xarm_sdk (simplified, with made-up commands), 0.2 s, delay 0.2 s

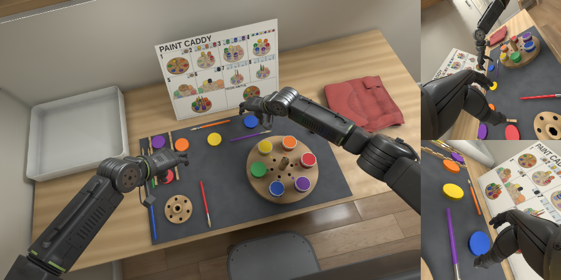R 617 -19 55, -1 1 -100, 77 64 0, 73, tips 12 -4 104, 20 82 106, 5 82 106, -8 34 56, -18 33 50. L 431 270 212, 1 0 -100, -50 86 -1, 61, tips 13 -2 105, 20 -76 105, 5 -76 106, -8 -33 55, -18 -33 50. Base. Camera 195 154 894, 40 0 -91, -22 -97 -9
right.set_servo_cartesian([616.7, -19.4, 55.3, -179.9, -0.6, 130.0])
right.set_gripper_position(767)
right.move_thumb(12.4, -3.5, 104.2)
right.move_index(20.3, 81.8, 105.5)
right.move_middle(5.0, 81.8, 105.5)
right.move_ring(-8.1, 34.0, 55.7)
right.move_little(-17.6, 33.1, 49.8)
left.set_servo_cartesian([431.0, 270.0, 212.0, -179.6, 0.2, -149.7])
left.set_gripper_position(646)
left.move_thumb(12.8, -2.2, 104.8)
left.move_index(20.3, -76.2, 105.5)
left.move_middle(5.1, -76.0, 105.5)
left.move_ring(-8.1, -33.4, 55.2)
left.move_little(-17.8, -32.8, 50.1)
base.move(0.0, 0.0, 0.0)

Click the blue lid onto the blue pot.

right.set_servo_cartesian([617.6, -19.3, 50.2, -180.1, -0.3, 129.9])
right.set_gripper_position(766)
right.move_thumb(12.1, -4.1, 104.7)
right.move_middle(5.0, 81.6, 105.5)
right.move_ring(-8.1, 34.1, 55.1)
right.move_little(-17.4, 33.2, 49.9)
left.set_servo_cartesian([430.9, 269.8, 212.0, -179.6, 0.2, -149.7])
left.set_gripper_position(648)
left.move_thumb(12.9, -1.9, 104.8)
left.move_index(20.3, -76.3, 105.5)
left.move_middle(5.1, -76.2, 105.6)
left.move_ring(-8.1, -33.4, 55.0)
left.move_little(-17.7, -32.8, 50.2)
base.move(0.0, 0.1, 0.0)
